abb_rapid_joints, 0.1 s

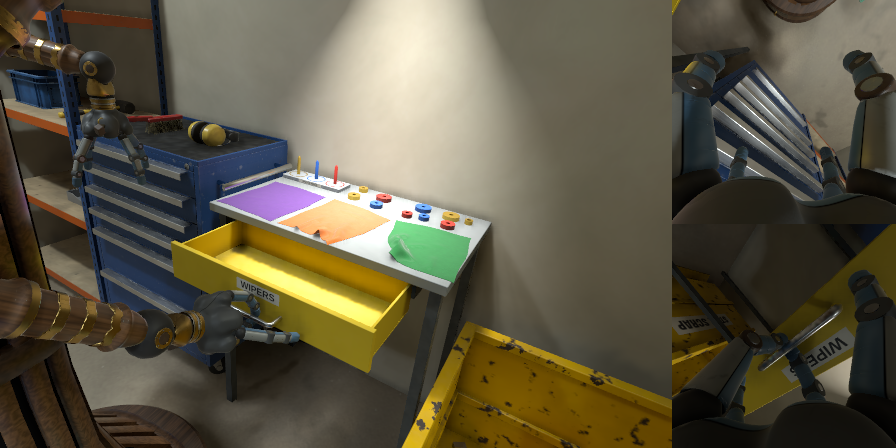R joints 9 -50 2 100 -12 16 11, 300 -281 750, 90 -12 -42, 42 -5 91, 0, tips 0 -5 176, 116 0 177, 0 8 174, -116 0 177. L joints 75 74 -122 131 56 -78 64, 429 300 950, 0 0 -100, -100 0 0, 195, tips 0 110 179, 110 0 179, 0 -110 179, -110 0 179. Torso joints 508. Base. Camera -327 -731 1342, 84 35 -41, 42 -90 8
T_ROB_R: MoveAbsJ [9.2,-50.5,1.7,99.7,-11.7,16.2,11.1], vmax, fine, tool0;
T_ROB_R: g_MoveTo 0.0;
T_ROB_R: Set_thumb [0.0,-5.3,176.1];
T_ROB_R: Set_index [115.6,-0.1,177.4];
T_ROB_R: Set_middle [-0.5,7.8,173.9];
T_ROB_R: Set_ring [-116.3,0.1,176.6];
T_ROB_L: MoveAbsJ [75.3,74.3,-122.4,130.9,56.3,-77.6,63.7], vmax, fine, tool0;
T_ROB_L: g_MoveTo 195.4;
T_ROB_L: Set_thumb [0.0,109.7,178.8];
T_ROB_L: Set_index [109.8,0.0,178.8];
T_ROB_L: Set_middle [0.0,-109.8,178.8];
T_ROB_L: Set_ring [-109.8,0.0,178.8];
Set_torso [508.4];
Set_base [0.0,0.0,0.0];

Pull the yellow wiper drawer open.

T_ROB_R: MoveAbsJ [9.4,-50.9,1.6,99.7,-11.8,16.6,11.0], vmax, fine, tool0;
T_ROB_R: Set_thumb [0.0,13.9,161.6];
T_ROB_R: Set_index [116.2,-0.1,177.0];
T_ROB_R: Set_middle [0.0,-16.6,155.2];
T_ROB_R: Set_ring [-115.9,0.1,176.7];
